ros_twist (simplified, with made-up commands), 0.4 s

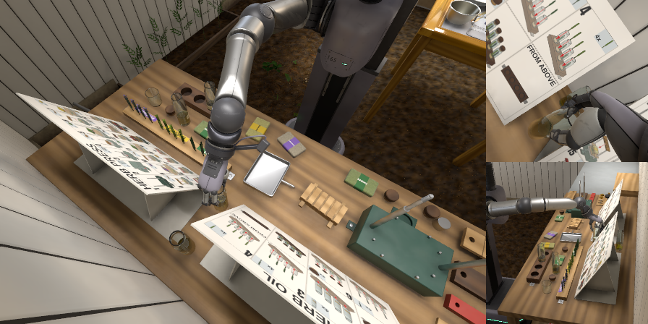R 707 -45 112, 0 0 -100, 98 18 0, 32, tips 13 17 104, 20 62 105, 5 62 105, -9 34 51. Base. Camera 849 127 652, -40 -28 -87, -58 82 0

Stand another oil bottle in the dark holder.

twist: {linear: {x: -0.039, y: -0.028, z: 0.203}, angular: {x: 0.00, y: 0.00, z: 0.02}}
gripper: {position: 0.018}
thumb: {thumb_x: 0.001, thumb_y: 0.006, thumb_z: -0.003}
index: {index_x: 0.000, index_y: -0.003, index_z: -0.001}
middle: {middle_x: 0.000, middle_y: -0.001, middle_z: -0.002}
ring: {ring_x: 0.000, ring_y: 0.003, ring_z: -0.006}
cmd_vel: {linear: {x: 0.000, y: 0.000}, angular: {z: 0.000}}
